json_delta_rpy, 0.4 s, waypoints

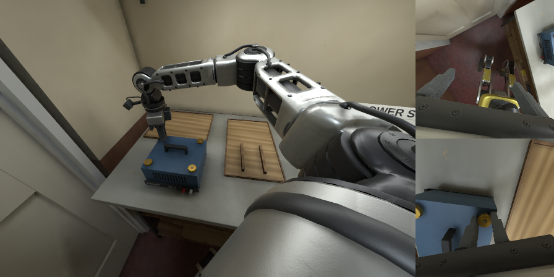R 515 -204 100, -1 0 -100, 86 -51 0, 24. L 283 192 367, 0 0 -100, 0 -100 0, 110. Base. Head -42 42. Camera 102 -57 450, 55 -50 -67, -67 -74 0

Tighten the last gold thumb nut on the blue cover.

{"right": {"position": {"x": 0.2, "y": 0.5, "z": -0.1}, "rotation": {"roll": 0.0, "pitch": -0.5, "yaw": -52.1}, "grip": 0.00}, "left": {"position": {"x": -0.2, "y": 0.2, "z": -0.3}}}
